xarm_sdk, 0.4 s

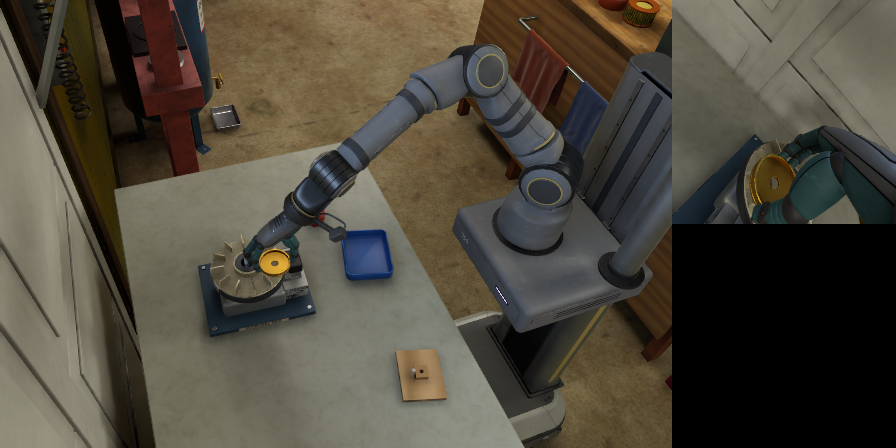R 603 -34 142, 1 0 -100, 100 -6 1, 51, tips 13 7 104, 18 70 105, 3 71 105. Base. Camera 758 606 1011, -26 -60 -76, -94 34 4
arm.set_servo_cartesian([603.1, -34.3, 142.4, 179.6, 0.2, 86.4])
arm.set_gripper_position(540)
arm.move_thumb(12.9, 6.8, 104.5)
arm.move_index(18.3, 70.3, 105.4)
arm.move_middle(2.9, 70.8, 105.0)
base.move(0.0, 0.0, 0.0)

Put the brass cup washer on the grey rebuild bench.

arm.set_servo_cartesian([539.3, 30.3, 86.3, 180.2, 0.1, 93.3])
arm.set_gripper_position(387)
arm.move_thumb(13.7, 23.4, 102.7)
arm.move_index(17.8, 58.9, 104.5)
arm.move_middle(3.1, 64.4, 104.1)
base.move(0.0, 0.1, 0.0)
